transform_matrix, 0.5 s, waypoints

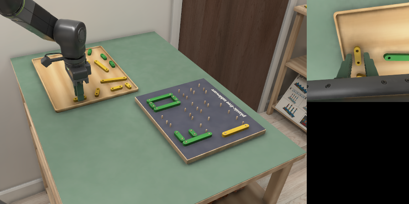R 586 37 27, 0 0 -100, 57 82 0, 24. Base. Camera -85 -585 654, 72 36 -59, 47 -88 3
matrix: -0.822 0.569 0.001 0.586 0.569 0.822 -0.002 0.037 -0.002 -0.001 -1.000 0.027; gripper: 0.024
base: 0.000 0.000 0.000

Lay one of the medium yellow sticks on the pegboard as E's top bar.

matrix: -0.822 0.570 0.002 0.586 0.570 0.822 -0.002 0.037 -0.003 0.000 -1.000 0.019; gripper: 0.000
